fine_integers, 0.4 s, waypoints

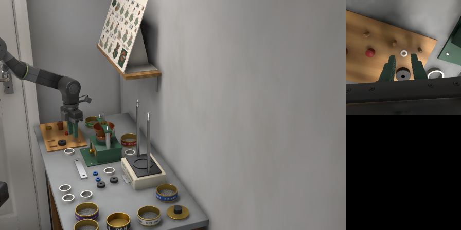R 411 -329 46, 0 0 -100, -55 -83 0, 30. Base. Camera -1303 -1129 989, 89 18 -42, 21 -98 2
41102,-32906,4602,-30070,9032,52,2989,0,0,0

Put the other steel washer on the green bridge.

41026,-33050,2202,-30633,7071,25,3040,20,12,1
